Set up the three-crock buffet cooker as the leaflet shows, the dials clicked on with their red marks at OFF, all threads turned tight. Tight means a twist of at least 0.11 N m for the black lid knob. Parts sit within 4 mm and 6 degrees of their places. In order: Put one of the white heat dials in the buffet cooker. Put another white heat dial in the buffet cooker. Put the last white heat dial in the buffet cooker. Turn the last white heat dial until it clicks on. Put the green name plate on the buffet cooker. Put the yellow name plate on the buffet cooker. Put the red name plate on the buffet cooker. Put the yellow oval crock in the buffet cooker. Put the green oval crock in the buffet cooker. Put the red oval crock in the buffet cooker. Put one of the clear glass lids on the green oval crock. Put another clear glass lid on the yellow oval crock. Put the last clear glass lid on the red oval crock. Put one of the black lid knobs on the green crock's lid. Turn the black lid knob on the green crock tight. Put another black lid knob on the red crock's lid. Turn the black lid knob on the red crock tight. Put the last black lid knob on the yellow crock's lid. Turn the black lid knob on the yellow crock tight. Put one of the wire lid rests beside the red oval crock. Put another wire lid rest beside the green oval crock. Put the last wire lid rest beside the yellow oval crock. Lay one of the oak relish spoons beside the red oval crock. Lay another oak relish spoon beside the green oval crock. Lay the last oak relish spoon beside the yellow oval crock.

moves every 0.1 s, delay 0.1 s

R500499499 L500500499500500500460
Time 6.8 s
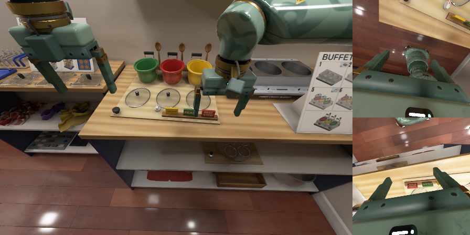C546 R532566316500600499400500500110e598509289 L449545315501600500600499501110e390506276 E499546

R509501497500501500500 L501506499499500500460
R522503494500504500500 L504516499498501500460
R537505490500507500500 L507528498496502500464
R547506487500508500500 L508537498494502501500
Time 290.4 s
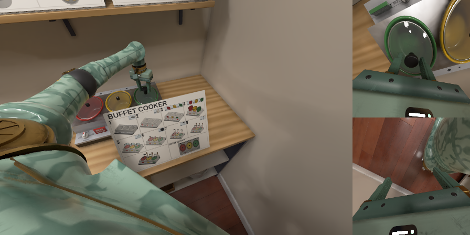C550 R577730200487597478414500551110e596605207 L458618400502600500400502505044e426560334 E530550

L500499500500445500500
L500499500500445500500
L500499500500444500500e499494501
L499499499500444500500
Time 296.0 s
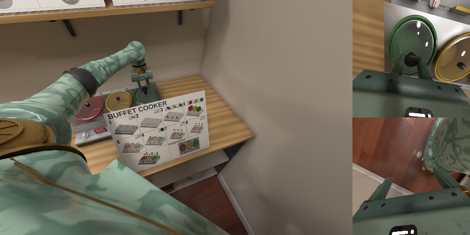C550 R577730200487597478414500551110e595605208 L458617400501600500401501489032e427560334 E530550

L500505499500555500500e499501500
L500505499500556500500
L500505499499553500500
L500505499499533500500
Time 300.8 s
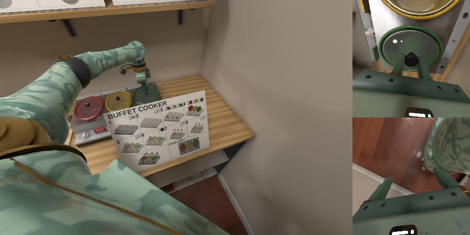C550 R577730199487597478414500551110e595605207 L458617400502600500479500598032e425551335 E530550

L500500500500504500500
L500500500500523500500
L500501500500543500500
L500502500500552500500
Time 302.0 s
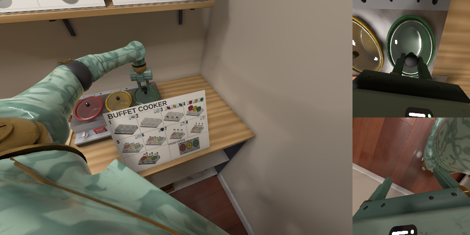C550 R577730200487597478414500551110e595605208 L458617400501600501600499494032e425555335 E530550

L500508499499555500500
L500508499499556500500
L500509499500555500500
L499509499500555501500
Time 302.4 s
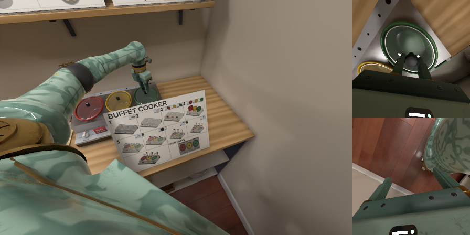C550 R577730200487597478414500551110e595605208 L458617400502600501564499423032e425556335 E530550

L499509499499551501500
L499509499499532501500
L499509499500512501500
hold
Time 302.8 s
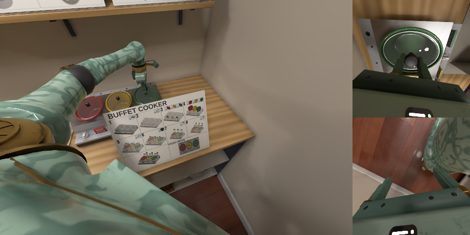C550 R577730200487597478414500551110e595605208 L458617400502600500511500401032e426557335 E530550

hold
hold
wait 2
L499509499500503500500
L499509499500505500500
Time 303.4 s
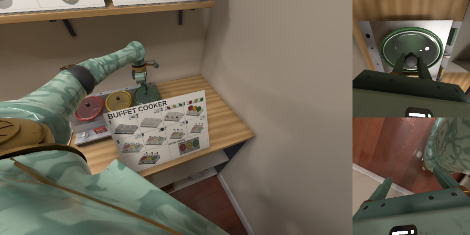C550 R577730200487597478414500551110e595605208 L458617400502600501509500400032e426557335 E530550

hold
hold
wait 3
L499509499500501501512
hold
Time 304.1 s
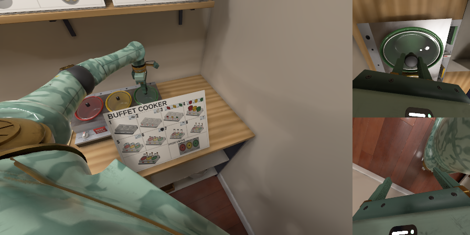C550 R577730200487597478414500551110e595605208 L457618400502600500507500400037e426558335 E530550

L500508500
hold
L501492498500500500500
L501482497500499500500
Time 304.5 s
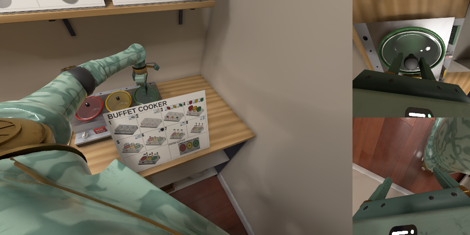C550 R577729200487597478414500551110e596605207 L458619399501600500506500400044e426558334 E530550

L506475491500495500500
L516473480499489500500e486486497
L522473470499484501500
L525473466499482501500
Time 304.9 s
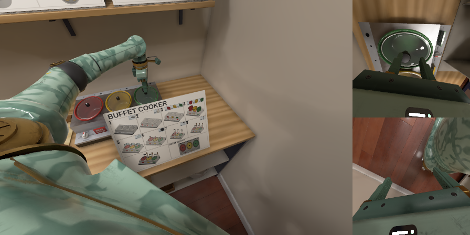C550 R577730199487597478414500551110e596605207 L463608392501600500520500402044e420553333 E530550

L526474465498481500500
L526474465498481500500
L526474465498481500500
L527473465498481500500
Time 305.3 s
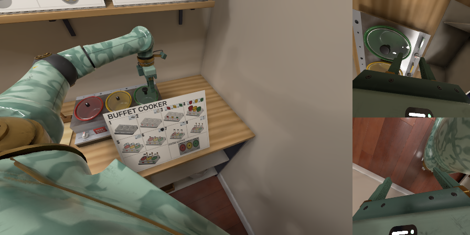C550 R577730199487597478414500551110e596605207 L474597377500600499546499411044e417547333 E530550

L527473465498481500500
L527473465498481501500
L526474465498482501500
L526474466498482500500
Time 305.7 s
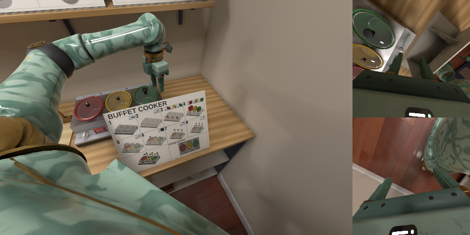C550 R577730199487597478414500551110e595605207 L485585362499600497569498427044e420540335 E530550

L522477470498484500500
L518481475498487500500
L512488483498491500500
L506494492
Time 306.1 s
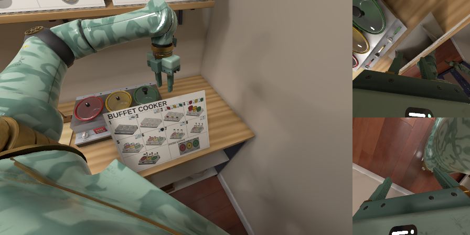C550 R577730200487597478414500551110e595605207 L492578351500600495581498442044e423534336 E530550

hold
L500500500500500500500
hold
hold
B499501500
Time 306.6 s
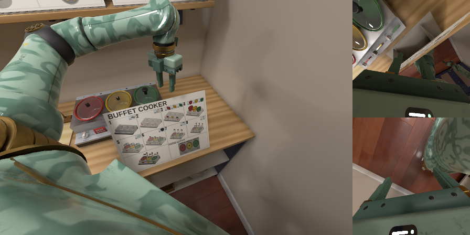C550 R577730200487597478414500551110e595605207 L493577351500600495582497443044e424534336 E530550

B497503500
B493506500
B489510500
B485514500
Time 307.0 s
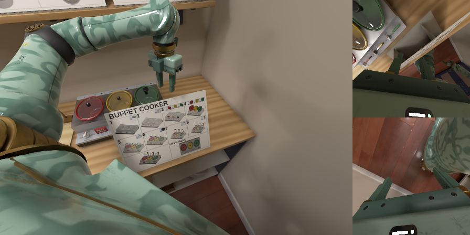C550 R576730199487597478414500551110e594605207 L493577351499600495582497443044e422533335 E530550

B481518500
B478520500
B475523500
B472526500
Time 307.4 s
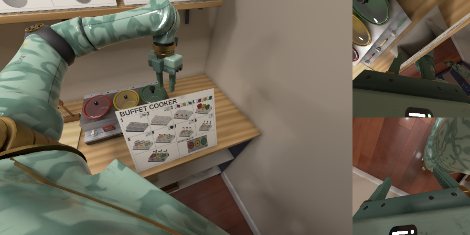C550 R577730199487597478414500551110e593605207 L493577351500600495582497443044e422533335 E530550

B470528499
B468530500
B466532500
B464534500
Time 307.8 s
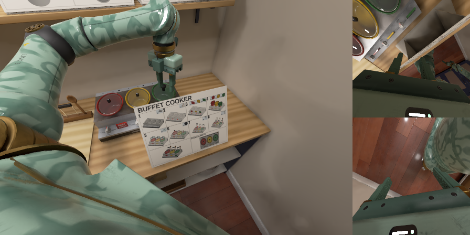C550 R577730199487597478414500551110e593605207 L493577351500600495582497443044e421533335 E530550

B462535500
B462535500
B462536500
B461536500
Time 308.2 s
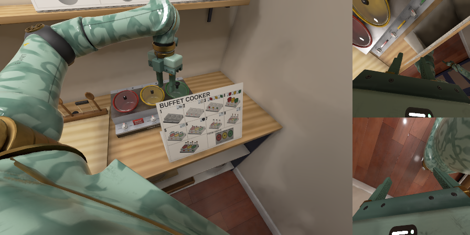C550 R577730200487597478414500551110e593605207 L493577351500600495582497443044e421534335 E530550

B462535500
B464534500
B464533499
B466531500
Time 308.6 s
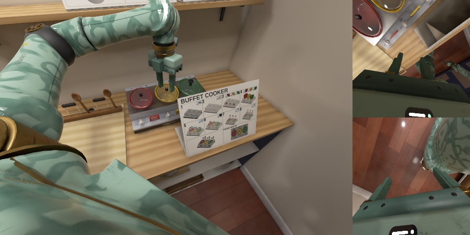C550 R577730200487597478414500551110e593605207 L493577351500600495582497443044e422534335 E530550

B468530500
B471527500
B474525500
B477522500
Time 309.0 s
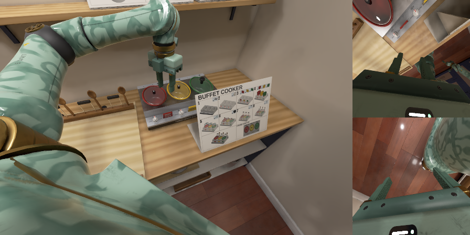C550 R577729200487597478414500551110e594605207 L493577351500600495582497443044e423534336 E530550

B479519500
B483516500
B486513500
B490509500
